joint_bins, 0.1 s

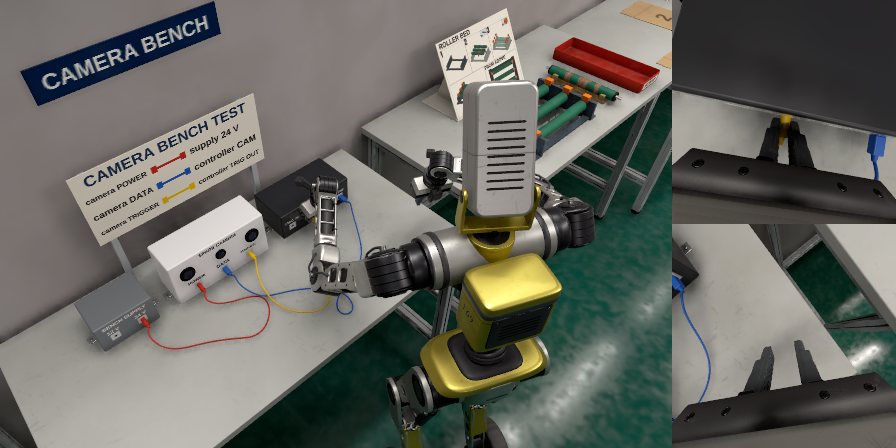R joints 57 21 -61 106 43 -104 65, 467 -61 134, 34 0 -94, 0 -100 0, 30. L joints 38 19 -23 77 14 -88 40, 591 272 48, 39 17 -91, 40 -91 0, 13. Torso joints 427. Base. Camera -614 507 1281, 67 -18 -72, -29 -96 -4

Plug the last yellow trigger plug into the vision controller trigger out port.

128 128 128 128 128 128 128 69 128 128 128 128 128 128 128 69 128 128 128 128
